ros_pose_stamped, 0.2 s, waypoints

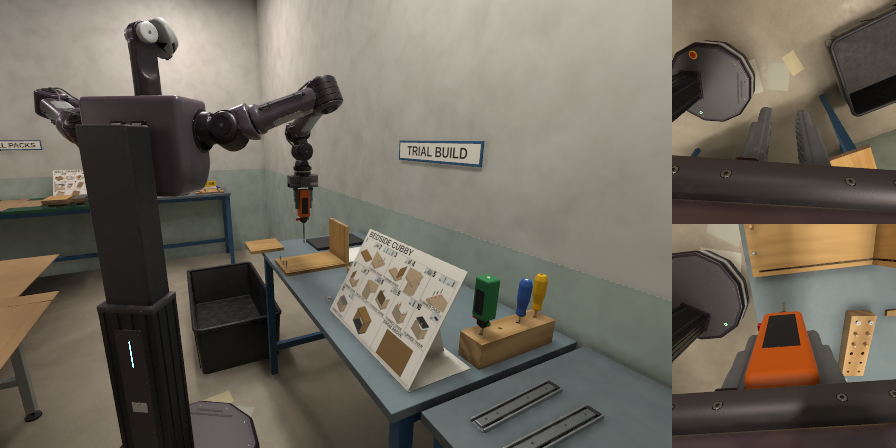R 369 -384 300, -1 0 -100, 49 -87 -1, 42. L 444 290 365, 0 1 -100, 100 0 0, 22. Base. Camera -935 -648 556, 96 10 -24, 10 -99 0
right_pose: {position: {x: 0.3694, y: -0.3840, z: 0.3000}, orientation: {x: -0.967, y: -0.253, z: 0.002, w: 0.002}}
right_gripper: {position: 0.0417}
left_pose: {position: {x: 0.4440, y: 0.2899, z: 0.3649}, orientation: {x: -0.707, y: -0.707, z: -0.002, w: 0.002}}
left_gripper: {position: 0.0223}
base: {forward: 0.0000, left: 0.0000, turn_left: 0.000}

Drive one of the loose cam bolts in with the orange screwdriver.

right_pose: {position: {x: 0.3917, y: -0.3378, z: 0.2986}, orientation: {x: -0.947, y: -0.322, z: -0.001, w: 0.002}}
right_gripper: {position: 0.0318}
left_pose: {position: {x: 0.4444, y: 0.2915, z: 0.3639}, orientation: {x: -0.707, y: -0.707, z: -0.001, w: 0.002}}
base: {forward: 0.0000, left: 0.0000, turn_left: 0.001}
